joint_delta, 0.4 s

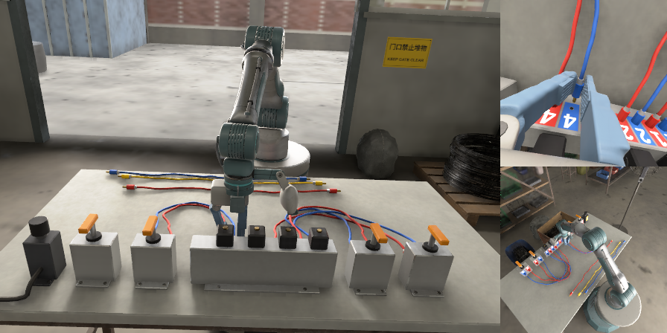R joints 10 43 77 0 59 -10, 673 -111 849, 0 0 -100, 0 100 0, 13. Torso joints 62. Base. Camera 1417 -108 1369, -91 2 -40, 1 100 4

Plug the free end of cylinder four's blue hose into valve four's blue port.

R497529444498524503494 B500500500
